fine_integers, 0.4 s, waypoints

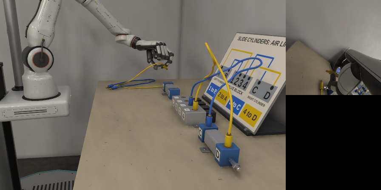R 679 14 101, 31 -44 -84, 77 -41 49, 0, tips 25 52 153, 26 81 156, 9 64 89, -14 61 79, -31 60 72. Base. Camera 244 -1207 332, 24 93 -28, 97 -25 0
67882,1422,10118,22492,12564,716,0,2505,5223,15340,2585,8106,15553,924,6384,8888,-1404,6074,7920,-3125,5985,7185,0,0,0

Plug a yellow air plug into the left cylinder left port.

66694,-1277,10981,18656,14957,-2208,0,2780,7210,14335,2978,6212,14453,925,6303,8858,-1422,6063,7939,-3035,5909,7267,8,11,1
